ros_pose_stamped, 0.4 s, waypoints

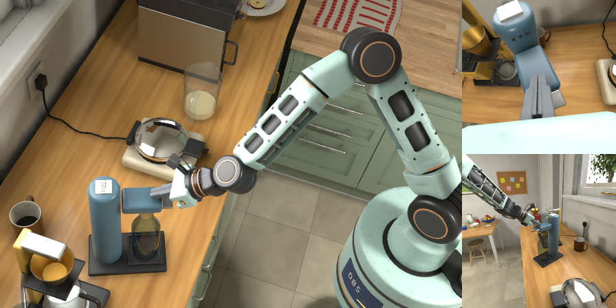R 607 -349 270, 66 -47 -59, -58 -82 0, 0. Camera 947 375 1469, -38 -49 -78, -87 47 13
pose: {position: {x: 0.6066, y: -0.3488, z: 0.2704}, orientation: {x: 0.849, y: -0.269, z: 0.434, w: 0.138}}
gripper: {position: 0.0000}

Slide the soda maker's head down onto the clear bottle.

pose: {position: {x: 0.6055, y: -0.3487, z: 0.2296}, orientation: {x: 0.849, y: -0.270, z: 0.433, w: 0.139}}
